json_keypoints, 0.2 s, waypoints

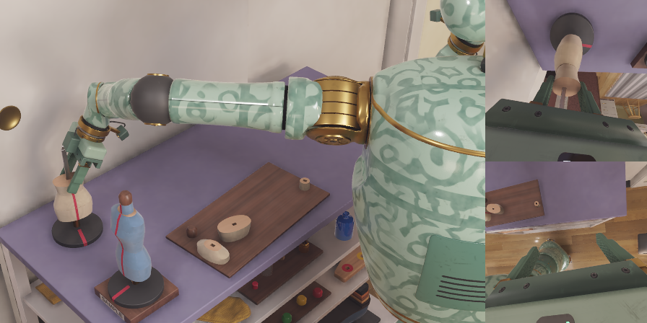R 412 18 323, 21 32 -92, 84 -54 0, 110. L 206 800 150, -27 42 -87, -83 -55 -1, 45. Base. Camera -1026 291 1173, 79 8 -60, 10 -99 0
{"right": {"points": [386.4, -20.6, 433.7, 357.2, 53.5, 322.9, 466.6, -16.7, 323.3]}, "left": {"points": [238.5, 749.2, 254.3, 178.7, 781.6, 150.2, 232.9, 817.6, 150.6]}, "base": [0.0, 0.0, 0.000]}

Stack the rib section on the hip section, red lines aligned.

{"right": {"points": [386.0, -20.7, 433.7, 356.8, 53.6, 323.0, 466.2, -16.6, 323.4]}, "left": {"points": [237.9, 749.4, 253.8, 169.0, 775.6, 149.6, 241.4, 823.9, 150.2]}}
